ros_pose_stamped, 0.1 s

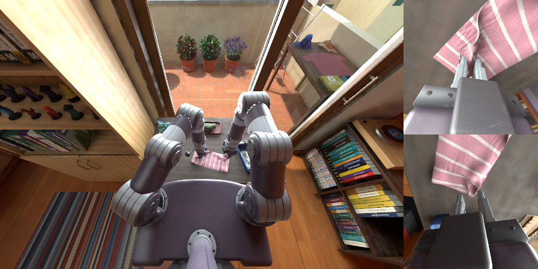R 382 -171 71, 0 0 -100, 94 35 0, 30. L 397 13 15, -1 -1 -100, -92 -39 1, 17. Base. Head 0 57. Camera 13 -1 897, 54 0 -84, 0 -100 0
right_pose: {position: {x: 0.3819, y: -0.1712, z: 0.0710}, orientation: {x: -0.572, y: -0.821, z: 0.000, w: 0.001}}
right_gripper: {position: 0.0301}
left_pose: {position: {x: 0.3968, y: 0.0131, z: 0.0151}, orientation: {x: 0.835, y: -0.551, z: -0.002, w: 0.005}}
left_gripper: {position: 0.0172}
base: {forward: 0.0000, left: 0.0000, turn_left: 0.000}
head: {pan: 0.000, tilt: 1.001}

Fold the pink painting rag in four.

right_pose: {position: {x: 0.3820, y: -0.1712, z: 0.0709}, orientation: {x: -0.572, y: -0.821, z: 0.000, w: 0.001}}
left_pose: {position: {x: 0.4026, y: 0.0155, z: 0.0143}, orientation: {x: 0.835, y: -0.551, z: -0.002, w: 0.004}}
left_gripper: {position: 0.0322}
base: {forward: 0.0000, left: -0.0001, turn_left: 0.000}
head: {pan: -0.002, tilt: 1.001}
